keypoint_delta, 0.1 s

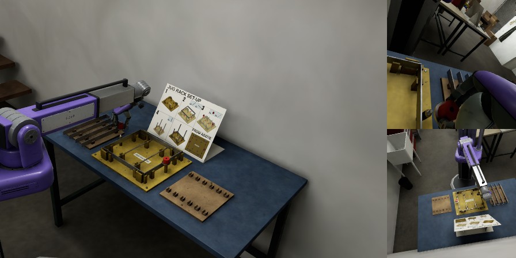R -294 990 1677, 0 100 1, -97 0 -24, 24, tips 15 27 122, 21 68 123, 4 66 123, -13 61 119, -28 63 108. Base. Camera 1105, 4 50 86, 100 -9 0

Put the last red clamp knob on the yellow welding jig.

R502509487485500496515499498t501515495i500490498m500493498r500500500l500500500 B500500500
